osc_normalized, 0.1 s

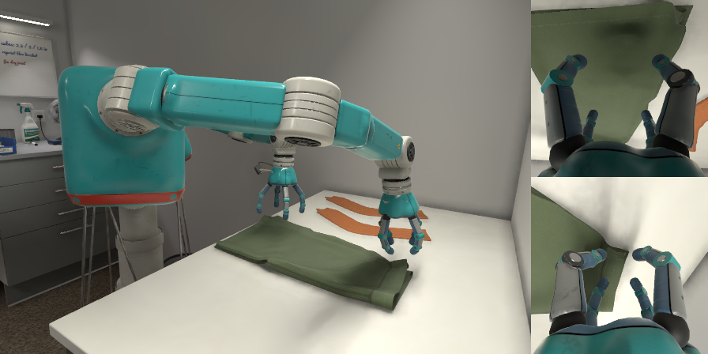R 595 -344 873, 17 -5 -98, 15 -99 8, 52, tips 0 -33 123, 32 0 123, 0 32 123, -32 0 124. L 396 -66 882, -4 -3 -100, 10 99 -4, 110, tips 0 62 123, 61 0 123, 0 -61 124, -61 0 123. Base. Camera 105 -941 1177, 26 94 -21, 96 -26 2

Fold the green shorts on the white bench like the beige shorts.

[-0.026, 0.005, 0.017, -0.006, 0.019, 0.091, 0.15, 0.000, -0.007, 0.000, 0.000, 0.000, 0.000, 0.000, 0.000, 0.000, 0.000, 0.000, 0.000, -0.012, -0.013, -0.014, 0.007, -0.010, 0.013, -0.74, 0.000, 0.000, 0.000, 0.000, 0.000, 0.000, 0.000, 0.000, 0.000, 0.000, 0.000, 0.000, 0.000, 0.000, 0.000]
